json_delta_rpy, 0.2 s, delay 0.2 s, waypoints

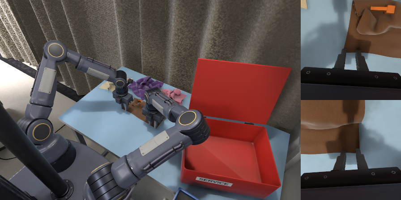R 477 -118 19, 0 0 -100, -2 -100 0, 23. L 489 91 18, 0 0 -100, -2 -100 0, 23. Base. Camera -66 -451 868, 59 38 -72, 54 -84 0

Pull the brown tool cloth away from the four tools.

{"right": {"position": {"x": 0.0, "y": 0.0, "z": -4.0}}, "left": {"position": {"x": 0.0, "y": 0.0, "z": -2.0}}, "base": {"forward": 0.4, "left": 0.1, "turn_left": 0.0}}
